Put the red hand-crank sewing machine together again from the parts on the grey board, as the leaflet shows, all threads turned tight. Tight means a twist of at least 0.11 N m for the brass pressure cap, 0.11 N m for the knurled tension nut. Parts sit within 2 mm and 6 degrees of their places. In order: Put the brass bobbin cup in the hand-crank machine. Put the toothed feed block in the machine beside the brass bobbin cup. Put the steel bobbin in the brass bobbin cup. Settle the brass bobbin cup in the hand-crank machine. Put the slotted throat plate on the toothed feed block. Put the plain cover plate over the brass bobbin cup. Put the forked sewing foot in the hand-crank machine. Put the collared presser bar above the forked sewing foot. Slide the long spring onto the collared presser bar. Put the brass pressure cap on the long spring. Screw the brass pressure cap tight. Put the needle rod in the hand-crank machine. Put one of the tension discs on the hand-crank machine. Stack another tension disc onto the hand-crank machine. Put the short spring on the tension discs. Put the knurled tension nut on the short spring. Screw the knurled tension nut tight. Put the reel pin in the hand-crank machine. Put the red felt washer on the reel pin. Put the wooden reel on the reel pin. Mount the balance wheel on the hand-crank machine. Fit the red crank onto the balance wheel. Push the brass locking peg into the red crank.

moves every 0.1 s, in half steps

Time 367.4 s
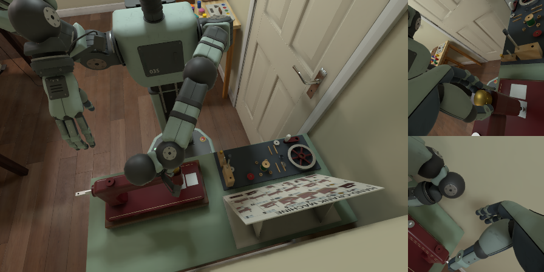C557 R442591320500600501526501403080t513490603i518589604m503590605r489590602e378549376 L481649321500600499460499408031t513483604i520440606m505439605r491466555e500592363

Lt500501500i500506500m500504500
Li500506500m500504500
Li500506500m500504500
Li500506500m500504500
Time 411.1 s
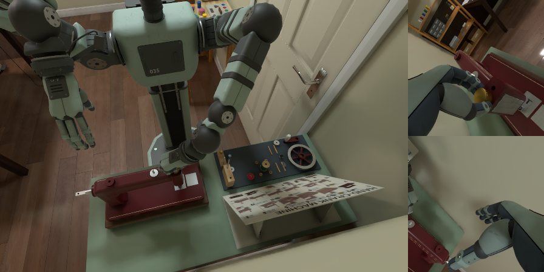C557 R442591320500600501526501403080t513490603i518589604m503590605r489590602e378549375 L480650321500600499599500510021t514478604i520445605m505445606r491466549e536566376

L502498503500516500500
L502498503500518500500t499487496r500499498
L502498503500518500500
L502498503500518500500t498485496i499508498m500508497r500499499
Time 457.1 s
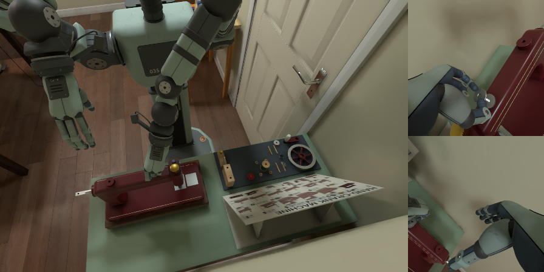C557 R442591320500600501526501403080t513490603i518589604m503590605r489590602e378549375 L464648318481598503510499599010t514477591i515446592m506462554r492464548e512555381

L501504502
L501504502
L502504503
L502504503
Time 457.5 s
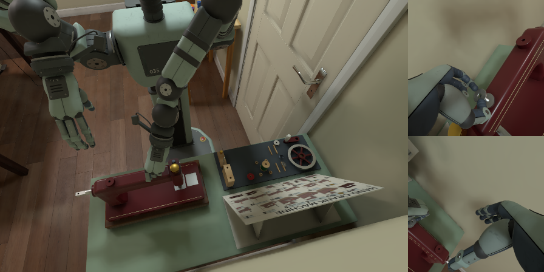C557 R442591320500600501526501403080t513490603i518589604m503590605r489590602e378549375 L464649318481598503510499599010t514477591i515446592m506462554r492464548e512556381

L501504504
L502506503
L502508503
L501510502
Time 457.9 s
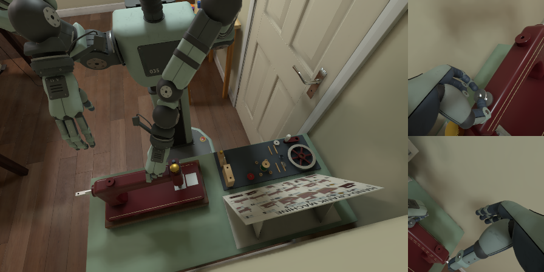C557 R442591320500600500526501403080t513490603i518589604m503590605r489590602e378549375 L464651318481598503510499599010t514477591i515446592m506462554r492464548e512557380

L501510502
L502508503
L502508503
L501508504
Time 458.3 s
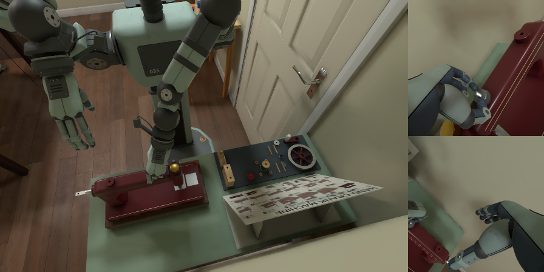C557 R442591321500600501526501403080t513490603i518589604m503590605r489590602e378549375 L464653318481598503510499599010t514477591i515446592m506462554r492464548e512558379

L501506502
L501504502
L502502503
L502502503
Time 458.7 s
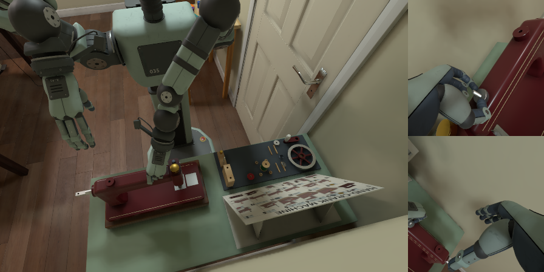C557 R442591320500600501526501403080t513490603i518589604m503590605r489590602e378549375 L464655318481598503510499599010t514477591i515446592m506462554r492464548e511559378

hold
hold
Lt500497499i500504499
Lt500499499i500502499
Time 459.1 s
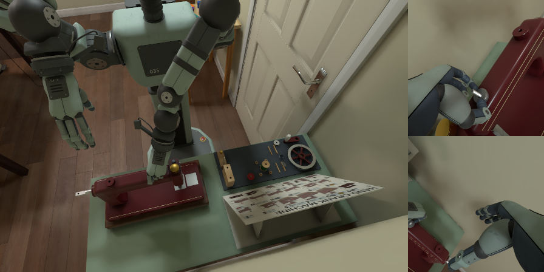C557 R442591321500600500526501403080t513490603i518589604m503590605r489590602e378549375 L464655318481598503510499599010t514477591i515446592m506462554r492464548e511559378

Lt500501500i500499500
hold
Li500499500
Lt500503500i500496500m500501502r500501502
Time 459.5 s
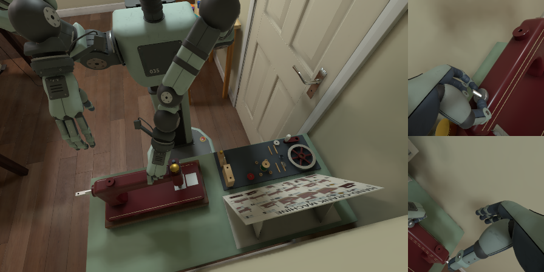C557 R442591321500600501526501403080t513490603i518589604m503590605r489590602e378549375 L464655318481598503510499599011t514477591i515445592m506462554r492464548e511559378

Lt499506500i499493500m500501505r500501504
Lt500505500m500500505r500501505
Lm500500505r500501504
Lt500501500m500500504r500501503
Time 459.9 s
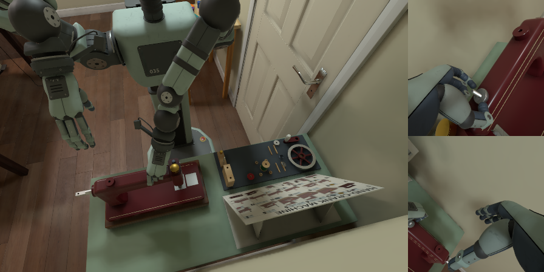C557 R442591320500600501526501403080t513490603i518589604m503590605r489590602e378549375 L464655318481598503510499599019t514483591i514439592m506463559r492466553e511559378

hold
L502490503
L504480502r500500501
L504472502
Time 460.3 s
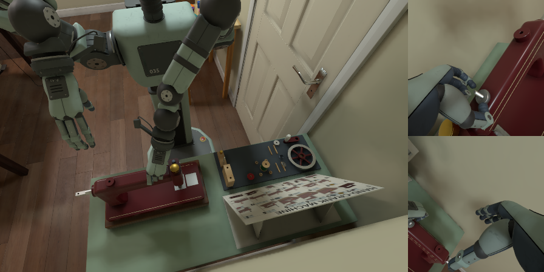C557 R442591320500600501526501403080t513490603i518589604m503590605r489590602e378549375 L464653318481598503510499599019t514483591i514438592m506463562r492466555e512558379

L504468502
L504478502
L502490503
hold
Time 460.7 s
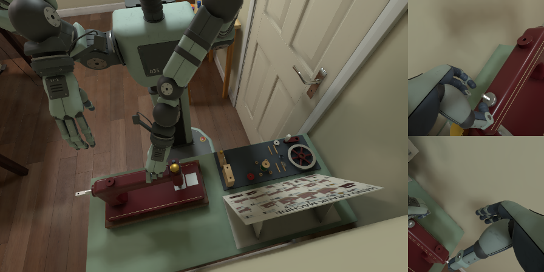C557 R442591321500600500526500403080t513490603i518589604m503590605r489590602e378549375 L464649318481598503510499599019t514483591i514438592m506463562r492466555e513555381

hold
L522490507t500499500i500501500
L544482512500498500500
L564478517502494499500t500496499i500504499m500500499r500500499
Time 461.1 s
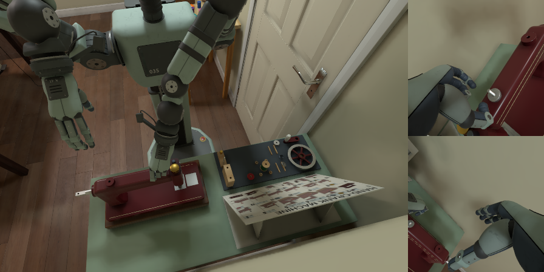C557 R442591320500600501526501403080t513490603i518589604m503590605r489590602e378549375 L469647319481598503509499600019t514483591i514439592m506463562r492466555e516553383

L579482522502492499500t500499500i500501500m499500500r500499500
L593492524503490498500i500501500r500499500
L600504527505488497500t500497499i500503499m500500499r500500499e563494523
L600516527505486497500t500499500i500501500m500500501r500501500
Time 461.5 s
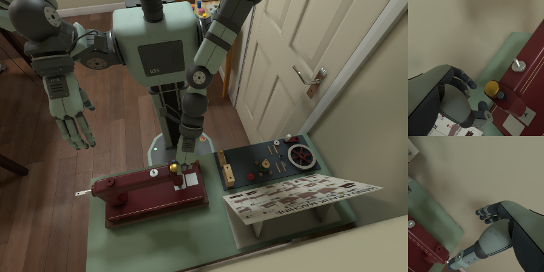C557 R442591321500600500526500403080t513490603i518589604m503590605r489590602e378549375 L488645324482598504502496600016t514481590i514441591m505463562r492466555e529550389

L599528526507484496500t500498499i500503499m501500500
L594538526507484496500t500500501i500499501m500500501r500500501
L592542526507484496500
L590546527507482496500
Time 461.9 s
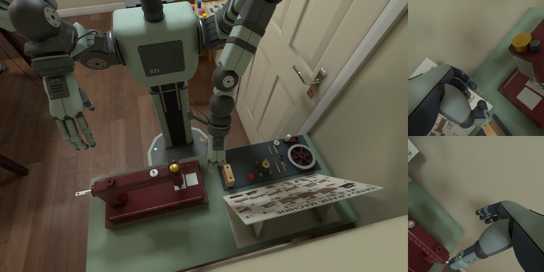C557 R442591321500600501526501403080t513490603i518589604m503590605r489590602e378549375 L510653329484598507489492599014t514479590i514442592m505463562r492466555e540552392

L588550528506482494500
L587552526506482494500
L587552526507482496500
L587550526507482496500
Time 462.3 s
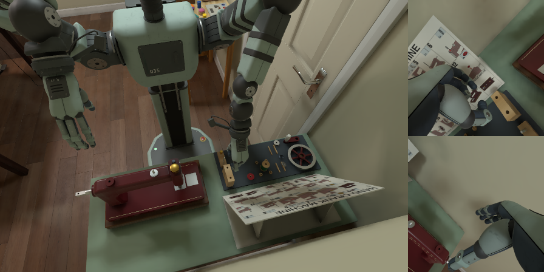C557 R442591321500600500526501403080t513490603i518589604m503590605r489590602e378549375 L530665335486599509475487596014t514479591i514442592m505463562r492466556e549557391

L587550526506482494500
L587550526506482494500
L587550526507484496500e545540503
L586550524505486497500
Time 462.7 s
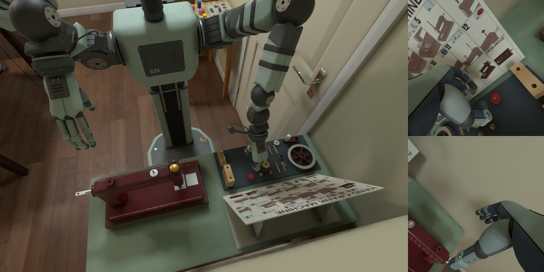C557 R442591321500600500526501403080t513490603i518589604m503590605r489590602e378549375 L549676340488598513462484591014t514479591i514442592m505463562r492466556e558565392

L589550525505486497500
L589550525504486495500
L589550525502488496500
L588550523502492499500
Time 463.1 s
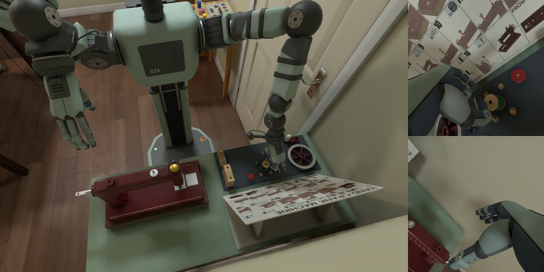C557 R442591321500600500526501403080t513490603i518589604m503590605r489590602e378549375 L569688346489598515453482586014t514479591i514442592m505463562r492466556e567574394

L582546522502496499500
L573542519
L563536516
L549528513
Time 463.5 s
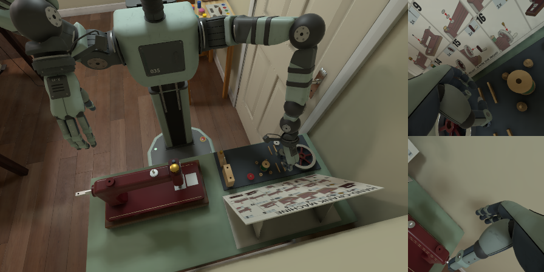C557 R442591321500600500526501403080t513490603i518589604m503590605r489590602e378549375 L586698350489598516451481585014t514479591i514442592m505463562r492466556e574583396

L535520510
L518508505
hold
hold
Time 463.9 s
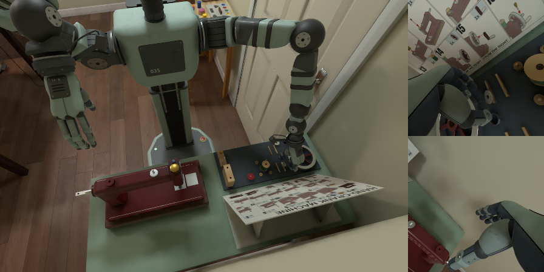C557 R442591321500600500526501403080t513490603i518589604m503590605r489590602e378549375 L591701351489598516451481585014t514479591i514442592m505463562r492466556e575586397

hold
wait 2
L496498501
L493498500
L496498501
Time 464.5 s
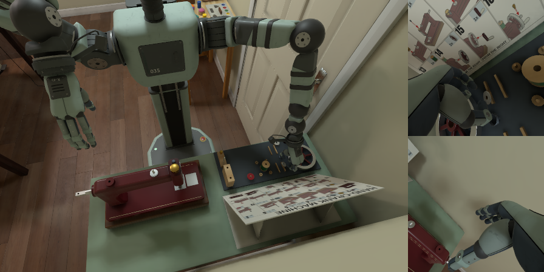C557 R442591321500600500526501403080t513490603i518589604m503590605r489590602e378549375 L591701351490598516451481585014t514479591i514442592m505463562r492466556e575586397

hold
hold
L499500503499500498500
L499504503
L498508504498498497500
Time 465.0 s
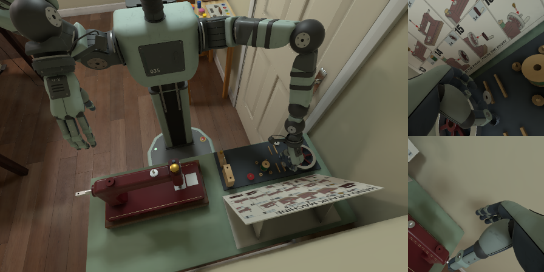C557 R442591321500600500526501403080t513490603i518589604m503590605r489590602e378549375 L591701351490598515451482585014t514479591i514442592m505463562r492466556e575587397

L499508503
L501508504498500497500
L501508504499500496500
L498510504
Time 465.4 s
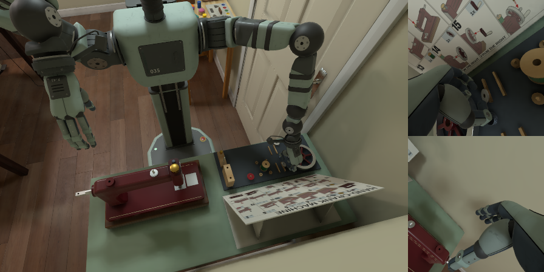C557 R442591321500600500526501403080t513490603i518589604m503590605r489590602e378549375 L591704351493599514450484585014t514479591i514442592m505463562r492466556e575588396

L498508501499500498500
L498508501
L498506501
L498504501
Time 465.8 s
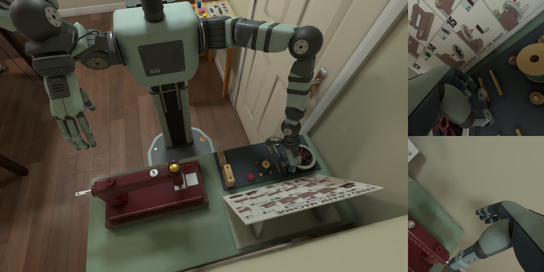C557 R442591321500600500526501403080t513490603i518589604m503590605r489590602e378549375 L591706351493599514450485585014t514479591i514442592m505463562r492466556e575590395

L498504501
hold
hold
hold
Lt501496500i500504500
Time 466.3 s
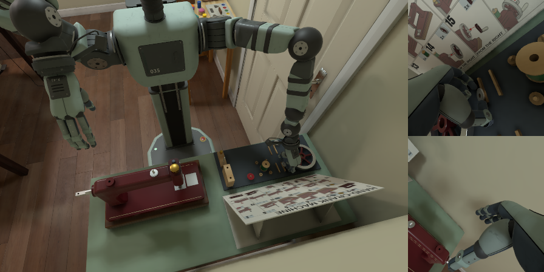C557 R442591321500600500526501403080t513490603i518589604m503590605r489590602e378549375 L591706351493599514450485585014t514479591i514442592m505463562r492466556e575591395

Lt501495500i501505500
Li501505500
Li500505500
Lt500502499i500501499
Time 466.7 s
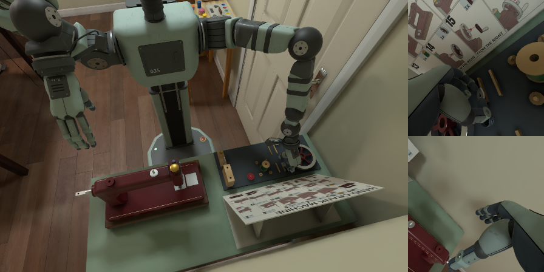C557 R442591321500600500526501403080t513490603i518589604m503590605r489590602e378549375 L591706351493599514450485585009t514476591i515446593m505463562r492466556e575591395

L499500503t500499498i500503498m500500498r500500498
Li501503498m500500497
Lt500497499i500504499r500500497
Lt500498499m500500497
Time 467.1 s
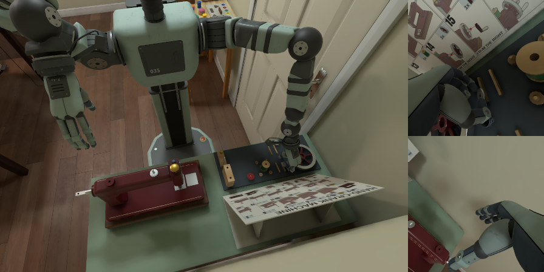C557 R442591321500600500526501403080t513490603i518589604m503590605r489590602e378549375 L591706351493599514450485585009t514476590i515447592m505463560r492466553e575591395

Li500503499m500500497r500500498
Lr500500498
Lr500499498
hold
L499500503
hold
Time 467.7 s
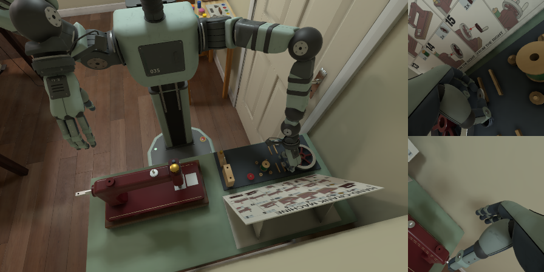C557 R442591321500600500526501403080t513490603i518589604m503590605r489590602e378549375 L591706351493599514450485585009t515476590i515447592m505463557r492465550e575591395

hold
Lt500499500i500502500
Lt499500500i500501500
Lt500501500i500499500
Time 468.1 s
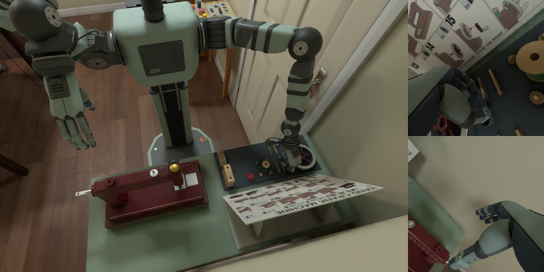C557 R442591321500600500526501403080t513490603i518589604m503590605r489590602e378549375 L591707351493599514450485585009t514476591i515447592m505463557r492465550e575591395

hold
Lt500502500i500498500
Lt500502500i500498500
Lt500501500i500497500m500500502r500500501
Lm500500503r500501503
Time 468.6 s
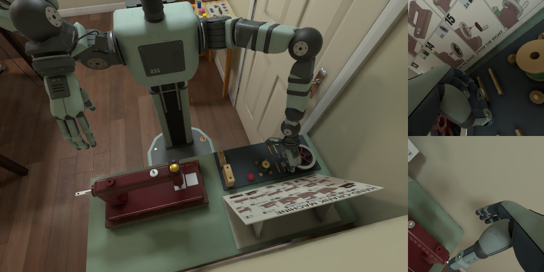C557 R442591321500600500526501403080t513490603i518589604m503590605r489590602e378549375 L591707351493599514450485585012t514479590i515444592m505463557r492465551e575591395

Lm500500504r500501504
L498500501m500500503
Lm500500502r500500502
L498500501
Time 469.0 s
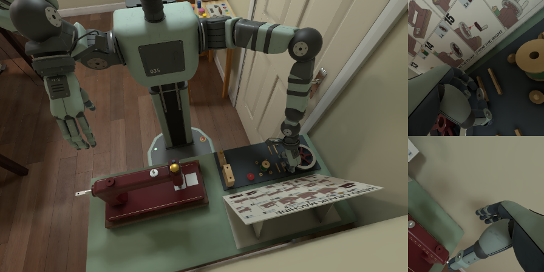C557 R442591321500600500526501403080t513490603i518589604m503590605r489590602e378549375 L591707351493599514450485585013t514478590i515443592m505463561r492466554e575591395

Lm500500501r500500501
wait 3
Lt500497500i500504500
Lt500495500i500505500
Li500505500
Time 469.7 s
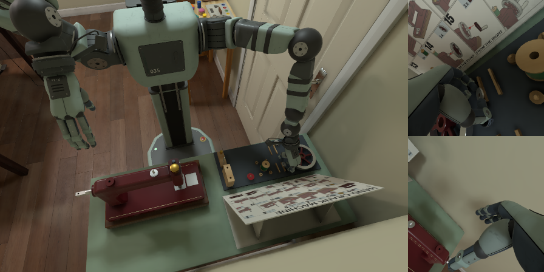C557 R442591321500600500526501403080t513490603i518589604m503590605r489590602e378549375 L591707351493599514450485585009t514476591i514445592m505464562r492466555e575592395

Lt500501500i500501500
Lt500499499i500503498r500500499
Lt501497498i501504497m500500497r500500497
Lt501497499i501503499
